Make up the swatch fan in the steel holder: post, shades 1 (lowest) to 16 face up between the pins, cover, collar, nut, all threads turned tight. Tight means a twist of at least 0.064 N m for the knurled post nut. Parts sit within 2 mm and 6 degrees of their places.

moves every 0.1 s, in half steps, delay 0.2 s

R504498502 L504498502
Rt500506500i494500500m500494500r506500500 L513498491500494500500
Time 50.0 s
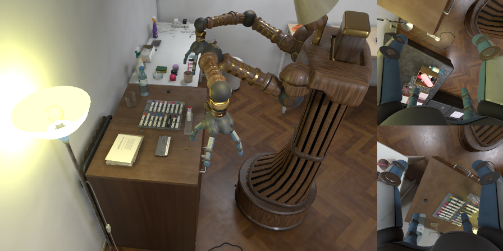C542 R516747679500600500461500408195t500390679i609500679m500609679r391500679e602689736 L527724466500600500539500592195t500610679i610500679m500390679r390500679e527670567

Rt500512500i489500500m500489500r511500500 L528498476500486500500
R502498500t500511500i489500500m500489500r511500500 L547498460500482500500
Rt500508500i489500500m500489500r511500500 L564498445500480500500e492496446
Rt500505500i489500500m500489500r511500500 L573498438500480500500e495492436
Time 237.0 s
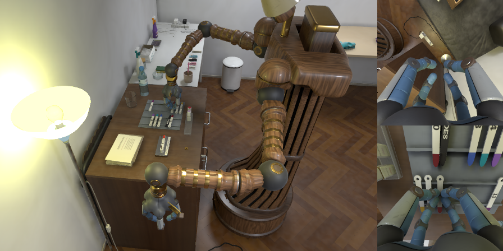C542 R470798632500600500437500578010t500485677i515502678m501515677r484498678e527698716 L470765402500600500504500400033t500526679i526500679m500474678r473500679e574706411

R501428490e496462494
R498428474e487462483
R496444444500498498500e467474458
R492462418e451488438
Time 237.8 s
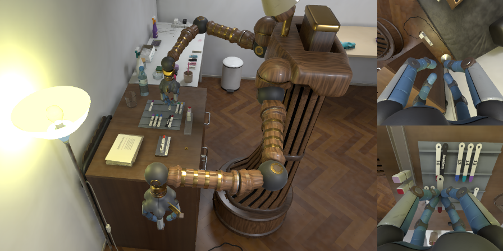C542 R467779612501600500436501577010t500485678i515502678m501515677r484498678e518688704 L470765402500600500504500400033t500526679i526500679m500474678r473500679e574706411

R492498400e457514413
R492498400e461514411
R492500400e465510406
R490500400498498500500e471508408
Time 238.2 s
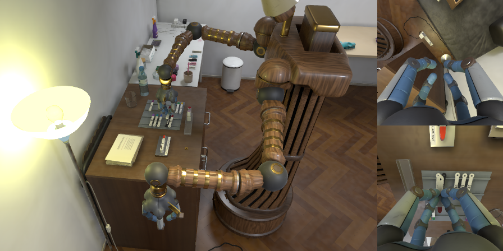C542 R464779587501600500436501577010t500485678i515502678m501515677r484498678e506690681 L470765402500600500504500400033t500526679i526500679m500474678r473500679e574706411

R490498400e475512406 Le494496500
R492496400e478512401
R492498400498500502500e482514399
R493502404e491514404
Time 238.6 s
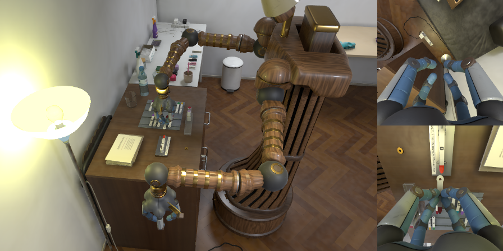C542 R462779567502600499436502577010t500485678i515502678m501515677r484498678e501691666 L470765402500600500504500400033t500526679i526500679m500474678r473500679e574706411

R494504424e494512420
R496504450e498512444
R498502470e499508466
R501510484e500512478
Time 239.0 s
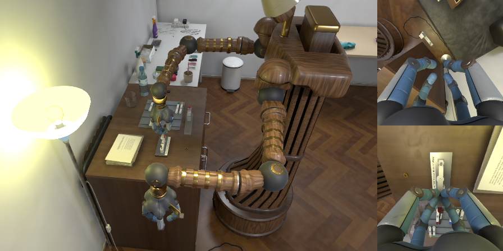C542 R460780548502600499436502577010t500485678i515502678m501515677r484498678e498693646 L470765402500600500504500400033t500526679i526500679m500474678r473500679e574706411

hold
R502500500
R502498502498500500500
hold
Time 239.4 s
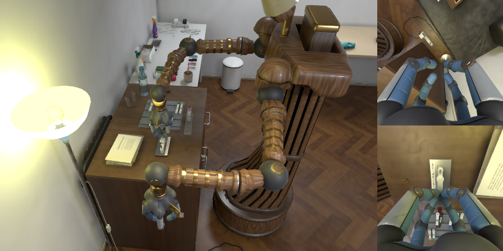C542 R459781544501600499436502577010t500485678i515502678m501515677r484498678e498694641 L470765402500600500504500400033t500526679i526500679m500474678r473500679e574705411

hold
hold
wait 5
R501504492500498502500
R501510484502496504500
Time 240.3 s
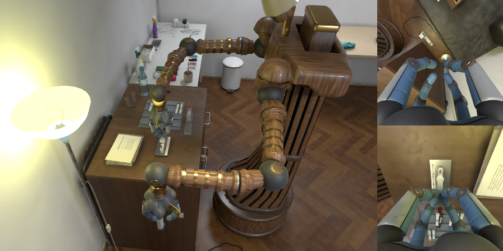C542 R459781544501600498436502577010t500485678i515502678m501515677r484498678e498695642 L470765402500600500504500400033t500526679i526500679m500474678r473500679e574705411

R501512488502496502500
R502510498
R502510502
R502512504
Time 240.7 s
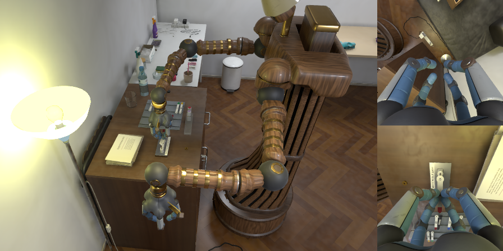C542 R459783542500600499434501575010t500485678i515502678m501515677r484498678e498696638 L470765402500600500504500400033t500526679i526500679m500474678r473500679e574705411

R504514502
R504518502
R502526500
R502532502e501516488
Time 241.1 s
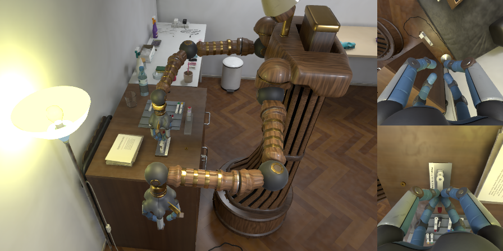C542 R459787542500600499434501575010t500485678i515502678m501515677r484498678e498698638 L470765402500600500504500400033t500526679i526500679m500474678r473500679e574705411

R502528502
R502518502t500503498
R502510502t500500499i498498498m499498498r503502498
Rt500493501i506498500m499506500r494502500
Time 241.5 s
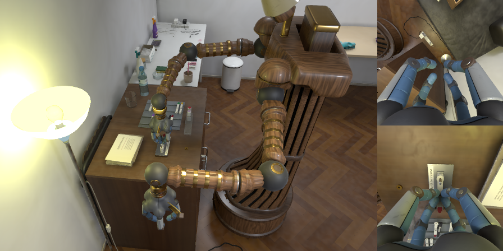C542 R459793542500600499434501575010t500485678i515502678m501515677r484498678e498701637 L470765402500600500504500400033t500526679i526500679m500474678r473500679e574705411

Rt500489501i512499501m499512501r489502501
Rt500488502i512499502m498513502r488502502
Rt500494501i510500502m499508502
Ri504500501r497500501
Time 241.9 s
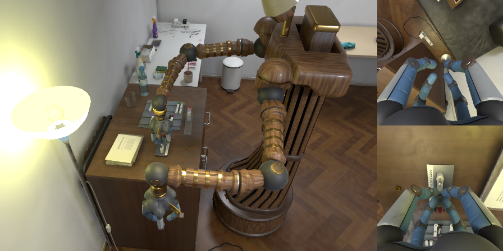C542 R459794542500600499434501575021t500479678i519500677m501519677r480499677e498702637 L470765402500600500504500400033t500526679i526500679m500474678r473500679e574705411

Ri501500500
Ri499500500
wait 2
R502480502
R504460502
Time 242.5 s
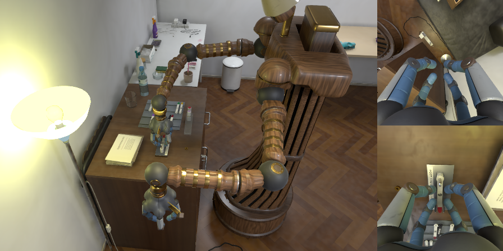C542 R459794542500600499434501575035t500473679i528500679m500527679r473500679e498702637 L470765402500600500504500400033t500526679i526500679m500474678r473500679e574705411

R504446502
R505444508
R506462532500502500500e498474522
R513490559t500503500i497500500m500497500r503500500e500484548
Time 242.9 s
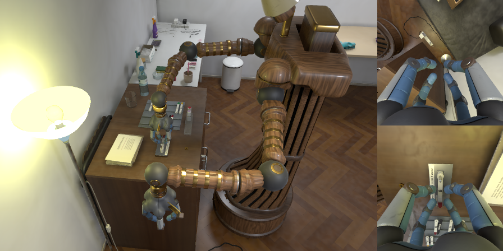C542 R459787542500600499434501575035t500473679i527500679m500527679r473500679e498698638 L470765402500600500504500400033t500526679i526500679m500474678r473500679e574705411

R517504583500504500500t500509500i491500500m500491500r509500500e501498570
R517506593500504500500t500512500i487500500m500487500r513500500e506502582
R520506597i490500499m500490499r510500499e510500581
R522504597502502498500t500504498i493500497m500493497r507500497e514494579
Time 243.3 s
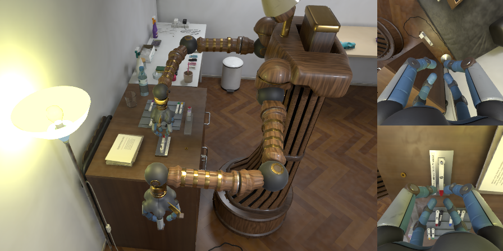C542 R461783553499600499435500576029t500476679i524500680m500524679r475500679e498694650 L470765402500600500504500400033t500526679i526500679m500474678r473500679e574705411

R520504597502504498500t500502499i497500499m500497499r503500499e518494581
R519506595t500502499i498500499m500498499r502500499e520502579
R519508595500504500500t500505498i494500497m500494497r506500497e526500576
R519514591502504500500t500505498i492500496m500492496r508500496e526504570
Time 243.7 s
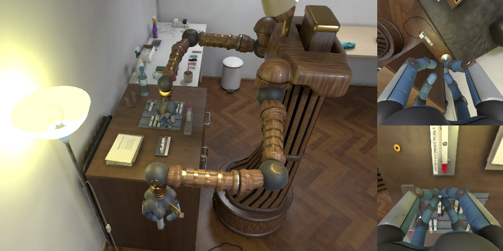C542 R466785577499600499437500578009t500485678i514500678m500514678r486500678e504693675 L470765402500600500504500400033t500526679i526500679m500474678r473500679e574705411

R516522573502504498500t500504498e520514551
R510524547t500501500i499500500m500499500r501500500e512510527
R508530525502502500500t500498501i503500501m500503501r497500501
R503520510502502500500t500501500i498500499m500499499r501500499
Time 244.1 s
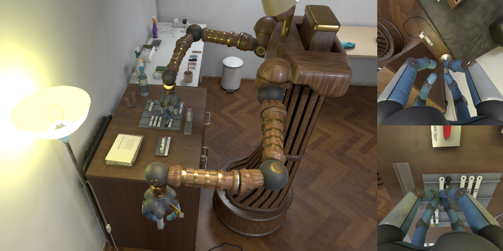C542 R469788593499600499439500579004t500488677i511500677m500511677r488500677e508693687 L470764402500600500504500400033t500526679i526500679m500474678r473500679e574705411

R502510504500502500500t500501501i500500501m500500501r500500501
Rt500501500i498500500m500499500r501500500
Rt500502499i497500499m500497499r503500499
Rt500501500i499500500m500499500r501500500
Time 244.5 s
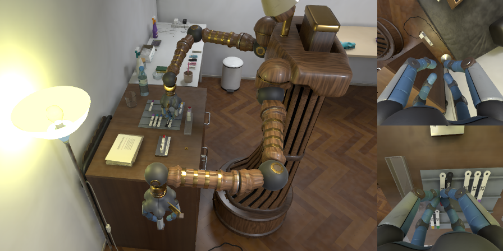C542 R470793596500600500440500580006t500487678i513500678m500513678r487500678e509695689 L470765402500600500504500400033t500526679i526500679m500474678r473500679e574705411

Rt500503499i496500498m500497498r503500498
hold
Rt500499500i500500501m500499500r501500500
Rt500499500m500500501r500500501
hold
Rt500501500i499500499
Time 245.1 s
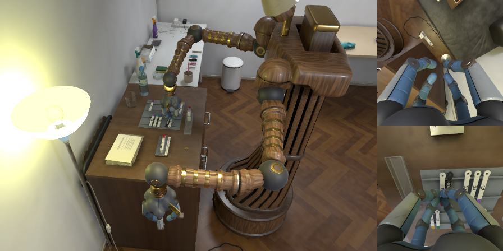C542 R470793596500600500440500580007t500487679i513500679m500513679r487500679e509695689 L470765402500600500504500400033t500526679i526500679m500474678r473500679e574705411

hold
R502502502
R498516504
R494530504
R496528504
R502518502
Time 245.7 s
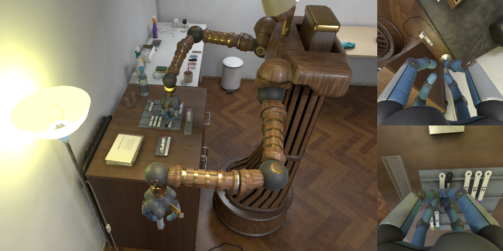C542 R469795596500600500440500580006t500487679i513500679m500513679r487500679e509697689 L470765402500600500504500400033t500526679i526500679m500474678r473500679e574705411

R510508499
R516500499
R520500500e498498494
R520500500e498498494
